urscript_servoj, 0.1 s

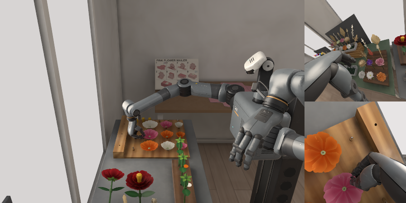R joints 81 49 -90 61 102 -84 6, 612 -288 44, -69 -25 -68, 64 24 -73, 0, tips 17 39 124, 24 53 125, 6 52 125, -13 40 62. L joints 106 135 -58 103 -84 107 -155, 300 478 472, 0 0 -100, -82 -58 -1, 96, tips 17 13 122, 29 -106 123, 6 -107 125, -18 -107 121. Torso joints 583. Base. Camera 594 1067 910, -3 -91 -42, -100 4 -1
servoj([1.4170, 0.8476, -1.5657, 1.0676, 1.7852, -1.4711, 0.1111]) # right
rq_move(255) # right
set_thumb([0.017, 0.039, 0.124]) # right
set_index([0.024, 0.053, 0.125]) # right
set_middle([0.006, 0.052, 0.125]) # right
set_ring([-0.013, 0.040, 0.062]) # right
servoj([1.8562, 2.3623, -1.0045, 1.8008, -1.4746, 1.8680, -2.7023]) # left
rq_move(0) # left
set_thumb([0.017, 0.013, 0.122]) # left
set_index([0.029, -0.106, 0.123]) # left
set_middle([0.006, -0.107, 0.125]) # left
set_ring([-0.018, -0.107, 0.121]) # left
set_torso([0.583])
set_base([0.000, 0.000, 0.0000])

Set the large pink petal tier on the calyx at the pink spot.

servoj([1.4327, 0.8633, -1.5564, 1.0840, 1.7881, -1.4915, 0.1165]) # right
set_thumb([0.018, 0.045, 0.122]) # right
set_index([0.024, 0.050, 0.124]) # right
set_middle([0.006, 0.049, 0.123]) # right
set_ring([-0.013, 0.041, 0.061]) # right
set_base([0.000, 0.000, 0.0002])
